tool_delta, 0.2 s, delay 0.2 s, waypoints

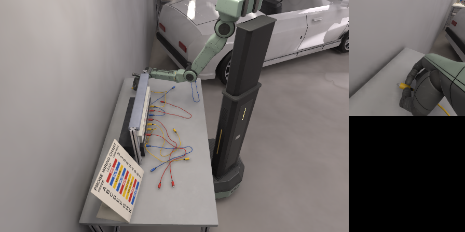R -356 1132 1552, -46 87 -19, -20 11 97, 0, tips 22 42 128, 26 68 130, 8 53 76, -14 51 68. Base. Camera 1977, -1 68 73, 100 1 0

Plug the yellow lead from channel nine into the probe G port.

R509499476500500500500t502509496i501491495r500501499 B500500500
